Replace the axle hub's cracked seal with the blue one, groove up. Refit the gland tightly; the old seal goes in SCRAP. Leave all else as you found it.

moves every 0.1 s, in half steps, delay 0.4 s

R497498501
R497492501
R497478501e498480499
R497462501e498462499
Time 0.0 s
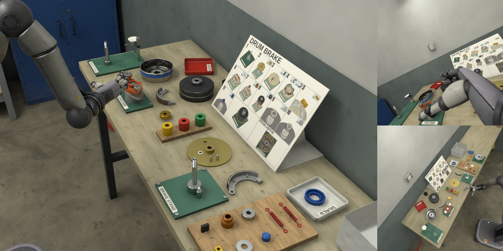C535 R441658535474515595595484529080t513490603i518589604m503590605r489590602e401591489

R497446501e500448500
R497444501e502444501
R497452501e504452501
R497470501e504468501
hold
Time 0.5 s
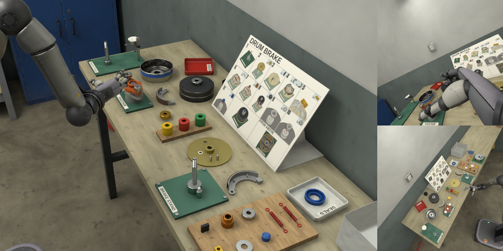C535 R441654535474515595595484529080t513490603i518589604m503590605r489590602e400586489

hold
hold
hold
R499496502501502498500
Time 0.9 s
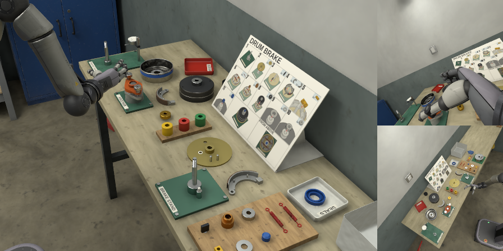C535 R441647535474515595595485529080t513490603i518589604m503590605r489590602e401580489

R505496504501506496500
R515494507502514494500
R524490510505522491500e502498492
R534488513506532489500e504496489
R541488511506542489500e504496482
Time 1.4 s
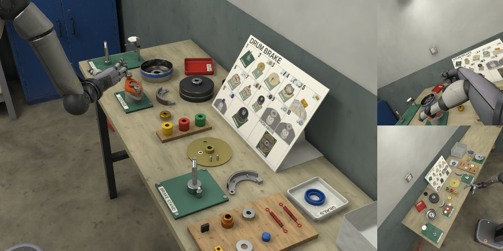C535 R442647535475515596595484528080t513490603i518589604m503590605r489590602e401580489

R547488509503552490500e504496482
R549492505502558494500e504496480
R548498501497564501500e502494480
R544506495493566508500e503494478
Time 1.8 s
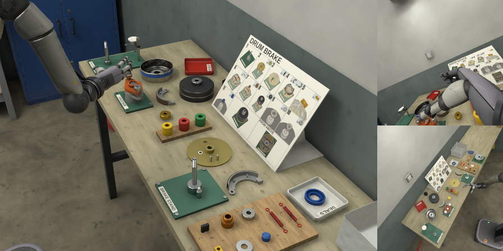C535 R447645537490513599597478512080t513490603i518589604m503590605r489590602e401580488

R535516488490566518500e502494475
R523526482486564525500e502494475
R509536478481560532500e501494477
R497544470476556536500e498492480
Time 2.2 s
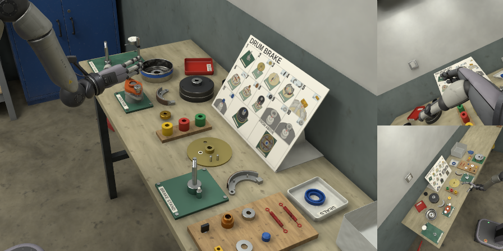C535 R457645537524513596595477480080t513490603i518589604m503590605r489590602e402579484

R489548463469550538500e495492484
R483552455462546538500e494492487
R476550452460540537500e492492491
R471548453460534537500e491492495
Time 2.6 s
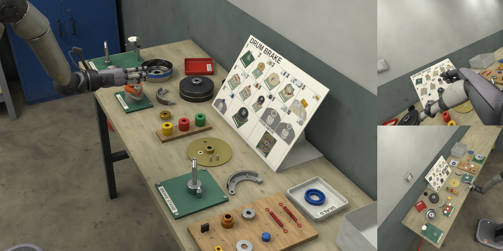C535 R461651534551528581586487450080t513490603i518589604m503590605r489590602e402578481

R466544457465526537500e492492498
R466538463470520532500e492494498
R467532472476514528500e494494498
R473524479482510522500e496496499
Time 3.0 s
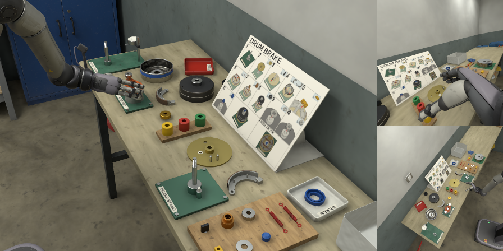C535 R458660525560554560574492433080t513490603i518589604m503590605r489590602e401577479

R481514487489506515500e498498499
hold
R494502498497502503500
hold
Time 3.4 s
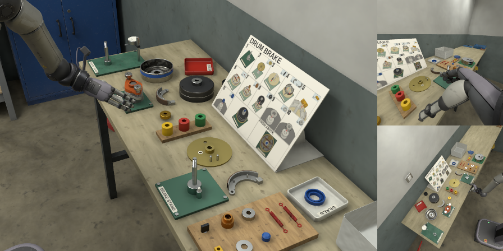C535 R453666520554571545568494427080t513490603i518589604m503590605r489590602e400576479

hold
hold
hold
R497498501
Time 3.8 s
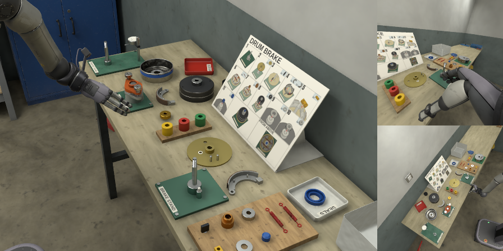C535 R452667519552574542567494426080t513490603i518589604m503590605r489590602e400576479

R497496503
hold
hold
R497498501
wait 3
Rr500495501
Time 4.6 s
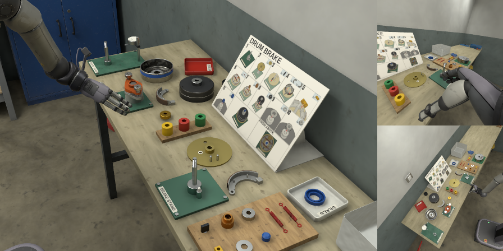C535 R451667519552574542567494426080t513490603i518589604m503590605r489590602e400576479

Ri501500500m501500500r500472498
Ri502500500m502500500r501448478
Rr502454460
Rr501476459
Rr501494478
Rr501499493
Rr500500495
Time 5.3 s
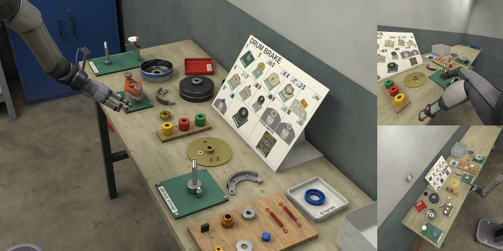C535 R451667519552574542567494426080t513490603i520589604m505590605r491535573e399576479

B502502500
B507507500
B515515500
B525524499
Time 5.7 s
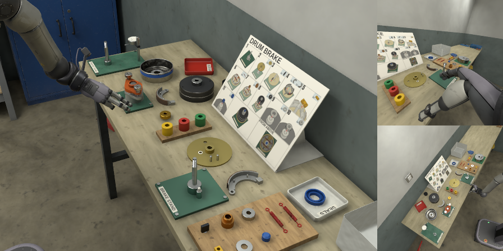C535 R451667519552574542567494426080t513489603i520589604m505590605r492533558e400576479

B533533499
B540540499
B544544499
B548547499
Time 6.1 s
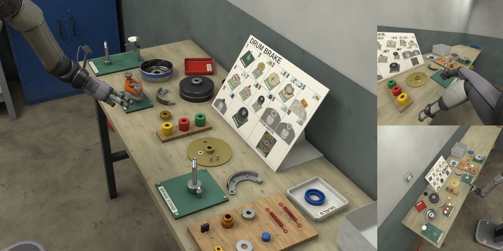C535 R452667525552574542567494426080t513489603i520589604m505590605r491534555e401576486

B549548499
B549548499
B546546499
B542542499
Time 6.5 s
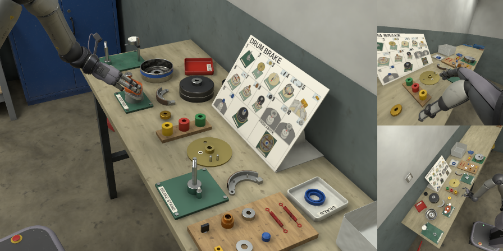C535 R456667550552574542567494426080t513489603i520589604m505590605r491534555e404576511

B536536499
B530529499
B522522499
B513513500
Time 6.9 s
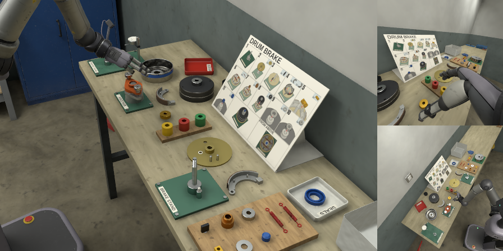C535 R461667577552574541567494426080t513489603i520589604m505590605r491534555e408576537

hold
hold
hold
hold
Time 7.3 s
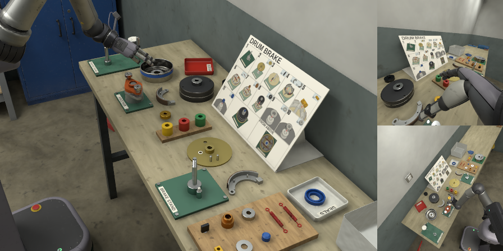C535 R463667591553575541567494426080t513489603i520589604m505590605r491534555e410576550

hold
hold
hold
hold
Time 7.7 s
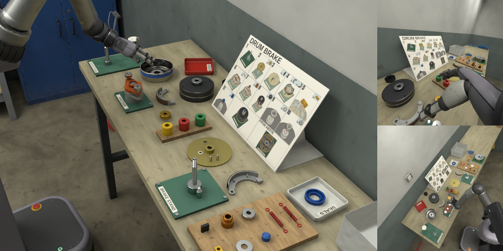C535 R463667589553574541567494426080t513489603i520589604m505590605r491534555e411576550

R494506500493500508500t500502501i500496501m500498500
R491516501486500518500t500511501i500486501m500489500
R488528504471500537500t500511501i500486501m500488500
R485536506458500551500t500513500i500489500m500488500
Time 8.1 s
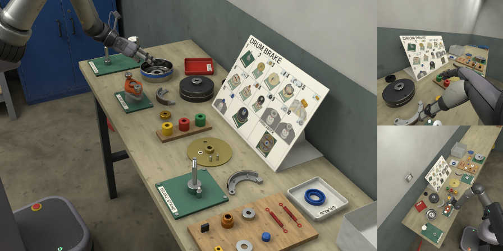C535 R463667590553574541567494426080t513489603i520589604m505590605r491534555e411576550

R485540508449500565500t500511500i500490500m500488500
R482546509445500570500t500513500i500491500m500488500
R479556508452500564500t500508500i500498500m500497500
R477568507462498551500t501526495i499489498m500489497r500500498
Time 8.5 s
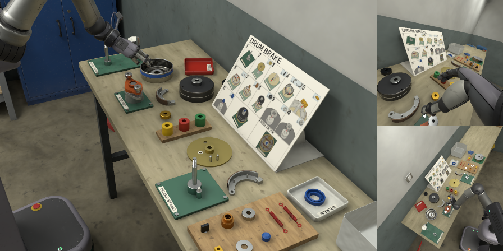C535 R461672590537589527567495426058t513503604i520573606m505576605r491534555e411576552

R480568504477498532500t500503500i500497500m500498500r500500501
R485558501t502521494i499487497m500486497r500500499
R492538499t499490501i501503500m500502501r500500501
Rm500503501
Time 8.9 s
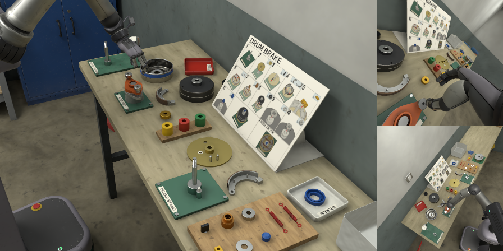C535 R458680590507600505568499427036t513517604i519565605m505567605r491534555e417583557

hold
Rt500494501i500503501
hold
hold
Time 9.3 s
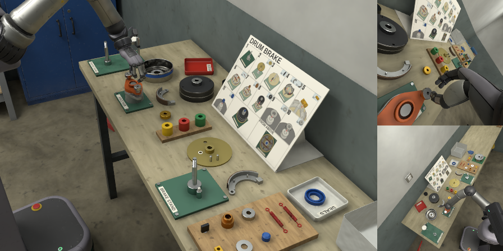C535 R456688590500600500569500427033t512517604i520563605m505564605r491534555e420588560

R496502501500518500500t500501500i500499500m500499500
R496508501500540500500
R496516499500578500500
R496520499500610500500
R496524501500634500500
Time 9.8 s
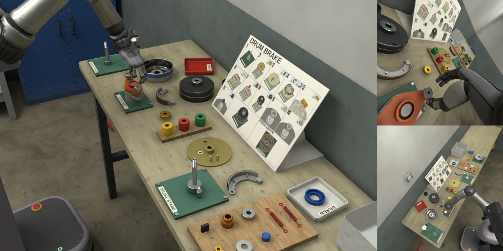C535 R456688590500600500568500426038t512514604i520565606m505564605r491534555e420589560

R496524501500646500500
R496524501500650500500
R497522501500644500500
R497520501500620500500e537564472
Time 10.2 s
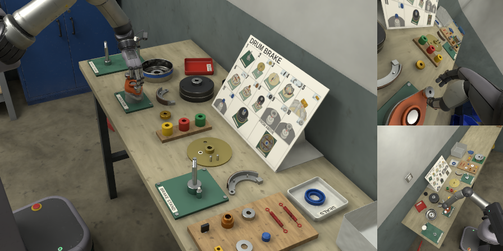C535 R455691590500600500522500403036t512515604i520564605m505564605r491534555e424596564

R497516501500588500500e533554463
R496510499500552500500e524536466
hold
hold
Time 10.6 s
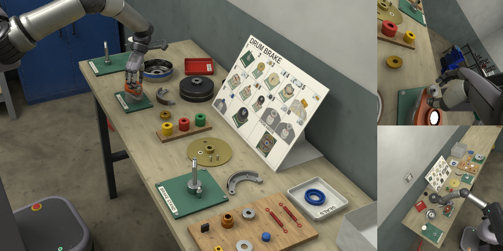C535 R455695590500600500446500416036t512515604i520564605m505564605r491534555e430608564

R497498501
hold
hold
R498498499500498500500t500508500i500491500m500492500
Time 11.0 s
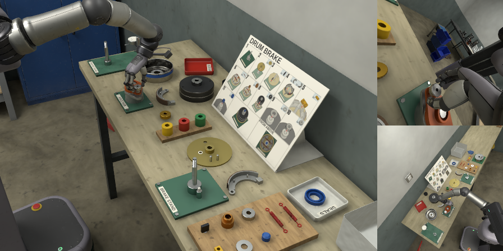C535 R455697590500600500428500431036t512515604i520564605m505564605r491534555e433613560

R498498499500496500500t500504500i500498500m500498500
R497498501500492500500t501514497i499493498m500493498r500500499
R497498501500488500500t500503500i500494500m500495500r500500501
R497498501500480500500t500497500i500496500
R497498501500470500500t500505500i500499500m500499500r501500500
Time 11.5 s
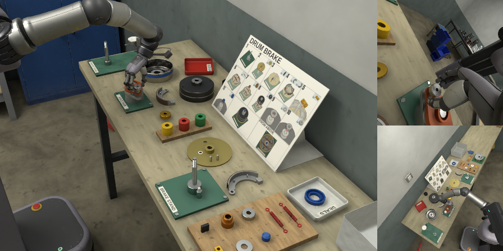C535 R455697590500600500429500430027t513519604i520559606m505559605r491534555e433613560

R497500501500448500500t501519495i499494498m500494497r500500498
R497500501500426500500t503531488i499488496m499488494
R498500499500394500500t503530487i498487495m499487494r500500497
R496498499501370498500t503531486i498484494m500484493
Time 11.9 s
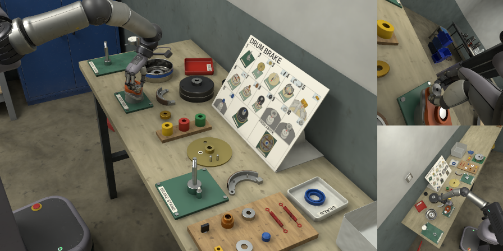C535 R455697589500600500434500425024t513520604i520556605m505556606r491534556e432612560

R496498499501352498500r500500498
R498498499498346499500t502530486m500485494r500500498e476436490
R500498500498344499500r500500498
R500498500498342499500
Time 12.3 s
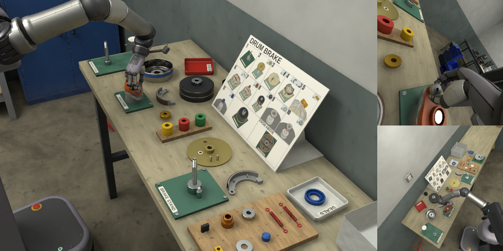C535 R455697590500600501481501402019t514524604i519556605m504556604r492534553e430608562

R501498498500342500500i498485495r500500498
R501498498500342500500
R500498500500344500500
R500498500500344500500t503531486r500501498
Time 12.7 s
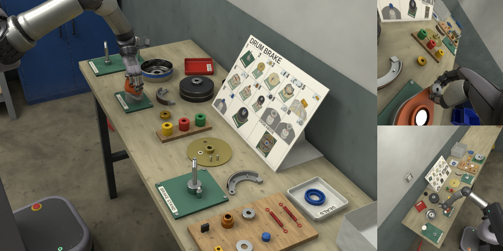C535 R455697590500600500553500415019t513524604i520556605m504556604r492534551e427598559

R500498500500344500500
R499498502501342498500
R499498502501342498500
R499498502501342498500r500501499
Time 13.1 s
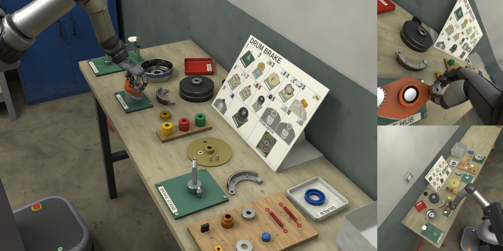C535 R455697590500600500599500487019t513523604i520555605m504555604r492534549e425591548

R499498502501342498500
R499498502501342498500e522560438
R500498500501342498500
R500498500500344500500
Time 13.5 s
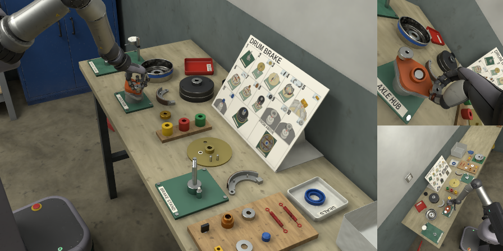C535 R455697590500600500574500567019t513523604i520555605m504555604r492535547e426592531

R500498500500344500500
R499498502500344500500
R499498502500344500500t504530487i498487496m501487495
R499498502500346500500
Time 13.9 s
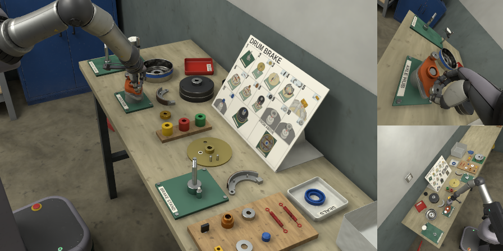C535 R455697589500600500484500599019t512523604i520554604m504555604r492536546e430602524

R499498504499364502500
R497498503499390502500t504528489i497487496m500487495
R497498503499430502500t504527489i497488496m500488495
Rt503525490i497489496m500489495
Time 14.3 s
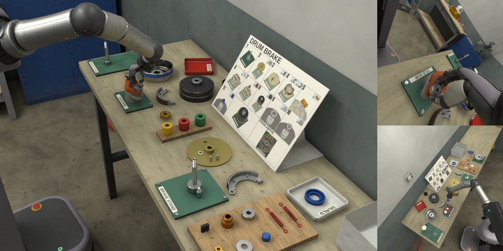C535 R455696589501600500420501560019t512523604i521555605m505555605r492536546e435610536

Rt503524491
Rm499489496
R497498501t503529488i499487496m499487495
R497498501500500500500t503531486i499486495m499486494
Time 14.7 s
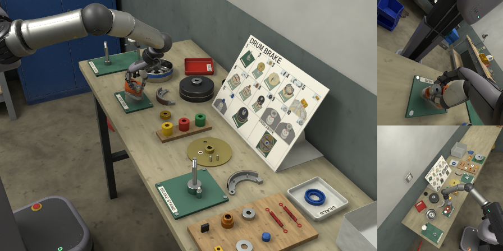C535 R455696590500600500400500506020t513523604i520555605m506556605r492536546e436614546

Rt504532486i498485495
hold
R496498501500504500500t501517495i499492498m500493497
R495498503500512500500t500499500i501500500m500499500
R497498503501530498500t500498500i500501500m500501500
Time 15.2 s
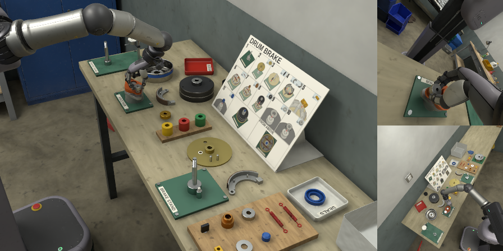C535 R456696590500600500400500503019t513523604i520555605m505555605r492536546e436614547

R497498501501552498500t500498500i500503500m500503500
R497498501501582498500t500498500i500504500m500504500
R498498499500610500500t500494500i500507500m500506500r500499502
R498498499500632500500t500495500i500505500r500499504
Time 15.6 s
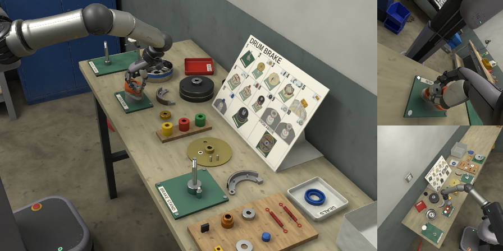C535 R455696590500600500401500512024t513520604i521557605m505556605r492536546e436614546

R498498499502642501500t500497500r500499504
R496498501502646501500i499500500r500499505
R497498501502646501500r500499505e466444438
R497496503502648501500
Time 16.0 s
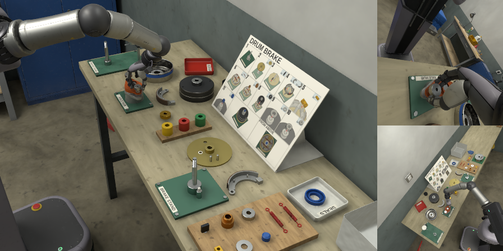C535 R456697590501600500419501558034t513516604i521563605m505562605r492535548e435610534

R499498502502648501500r500500502
R500498500500648500500r500500501
R501498498500648500500
R501498498498648499500e481450582
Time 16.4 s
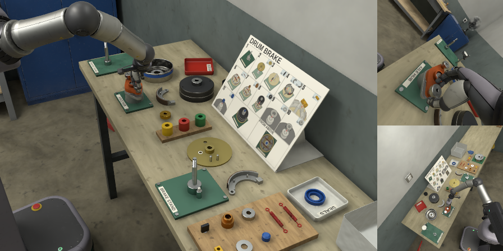C535 R455696590500600500486500599035t512515604i520563605m505563605r492534554e430602523

R501498498499648497500
R501498496499648497500
R499500496498648499500
R499500497498648499500e485498615
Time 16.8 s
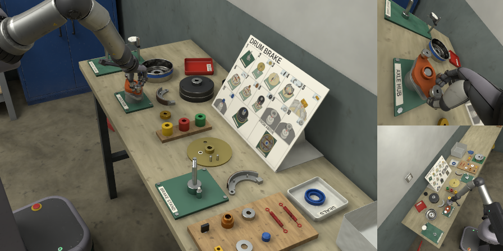C535 R455696590499600501563500578035t512515604i520563605m505563605r492534555e426592530

R498500499498648499500
R496500501498648499500
R494500500499648502500
R492500499499646502500
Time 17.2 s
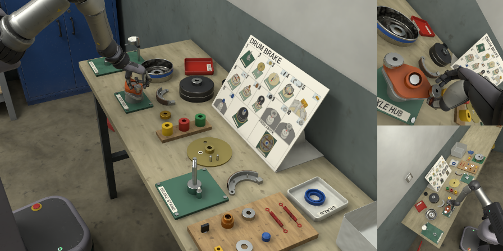C535 R456696590500600501600500507035t512515604i520563605m505563605r492534555e424589548

R494500500499646502500
R494500500499646502500
R493500502499648502500
R493498502500648500500
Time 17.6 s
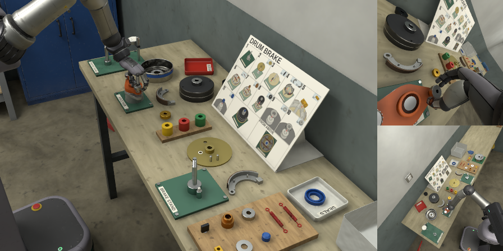C535 R456696590501600501566500424035t512515604i520563605m505563605r492534555e424594560

R496498501502646501500
R498498499502636501500
R498498499501618503500
R497498501499588502500
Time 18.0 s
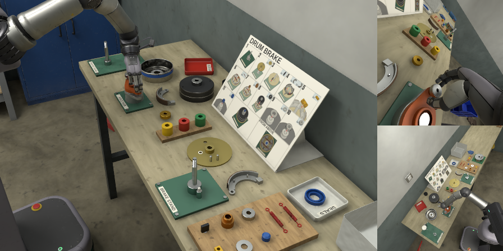C535 R455696590500600500499500400035t513515604i520563605m505563605r492534555e428604564

R497498501500552500500
hold
hold
hold
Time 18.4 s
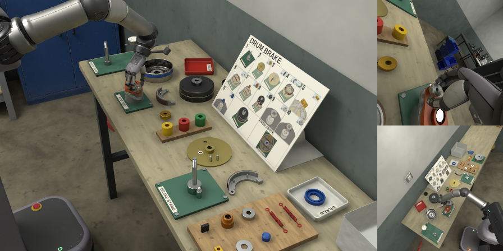C535 R455696590500600500436500423035t513515604i520563605m505563605r492534555e432611561

hold
R496498501500498500500t500505500i500495500m500496500
R496498501500496500500
R496498501500492500500t500505500i500495500m500496500
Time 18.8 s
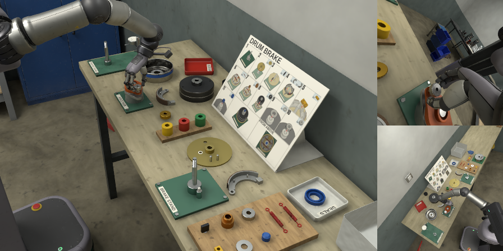C535 R455696590500600500428500430035t513515604i520563605m505563605r492534555e432612561

R497498501500488500500t500504500i500495500m500496500
R497498501500480500500t500504500i500495500m500496500
R498498499498470499500t500501500i500501500m500496500
R498500499498448499500t500506499i500496499m500499500
R497500501500426500500t501513497i499493498m500496498r500500498
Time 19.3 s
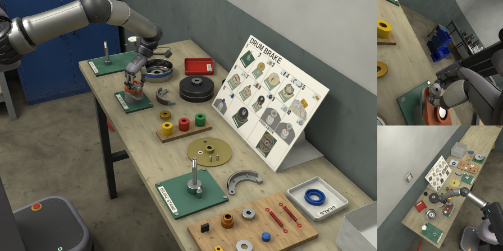C535 R455696590500600500431500428025t513520604i520558605m505558605r492534555e432612561

R497498501500394500500
R497498501500370500500t500513496i499492498m500494498r500500497
R498498499500352500500t500512497
R498498499498346499500t500513496i499491498r500500498
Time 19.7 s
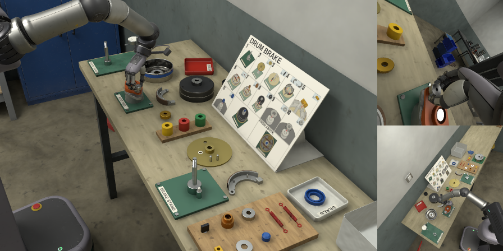C535 R455696590500600500450500413021t513522604i520557605m505556605r492534555e431610562

R498498499500344500500t500515496m500493498r500500498
R497498501500342500500t501517494i499490497m500493497r500500498
R499498502500342500500t501518494m500492497r500500498
R497498501500342500500r500500498
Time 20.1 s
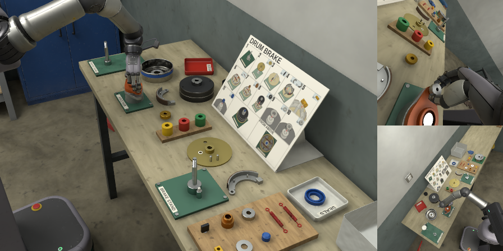C535 R455696590500600500523500403020t513523604i520556605m505555605r492534552e428602562

R497496501500344500500r500501498
R497496503500344500500
R497498503500342500500
R497498503501342498500
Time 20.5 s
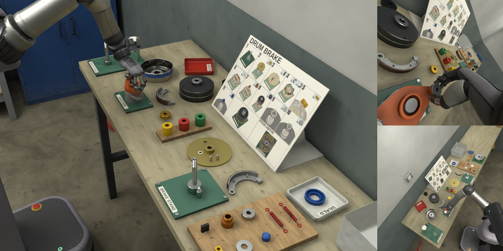C535 R455696590500600500594500465020t512522604i521555605m505555605r492534549e425593555

R497498503501342498500t502519494r500501499
R497498503501342498500
R497498503501342498500
R497498501500342500500
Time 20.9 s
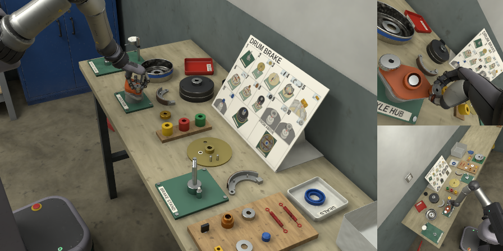C535 R455696590499600500592501540020t512522604i521555605m505555605r492535548e425590540

R497498501498342499500e530568468
R497498501498342499500
R497498501500342500500t504519494e535564541
R497498501500342500500
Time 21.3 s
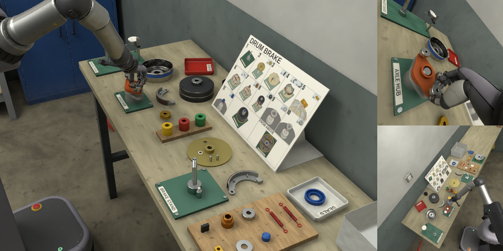C535 R455696590500600501528500596020t511522604i521554605m505555605r492536547e428597524

R497498501502342501500
R496496501501346503500
R496496501499364502500
R496498501499390502500
